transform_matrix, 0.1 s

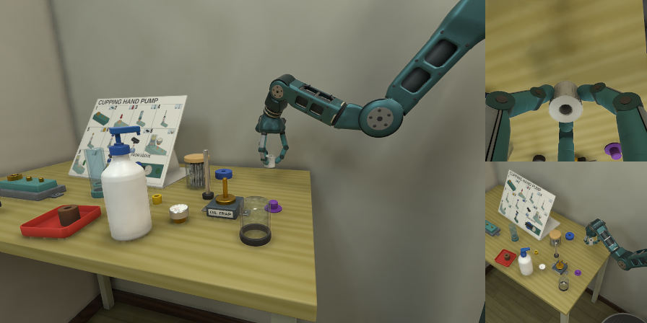R 564 -101 77, 1 0 -100, -73 68 -1, 31, tips 0 -24 152, 20 12 152, -20 12 152. Base. Camera 354 629 261, 38 -89 -24, -92 -39 -2
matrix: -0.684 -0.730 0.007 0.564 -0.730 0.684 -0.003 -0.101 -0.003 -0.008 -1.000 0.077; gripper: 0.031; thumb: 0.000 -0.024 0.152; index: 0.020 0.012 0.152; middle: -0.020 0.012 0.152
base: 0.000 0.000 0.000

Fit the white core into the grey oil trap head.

matrix: -0.654 -0.757 0.000 0.568 -0.757 0.654 -0.001 -0.070 0.001 -0.001 -1.000 0.096; gripper: 0.016; thumb: 0.000 -0.016 0.148; index: 0.007 0.004 0.146; middle: -0.007 0.004 0.146
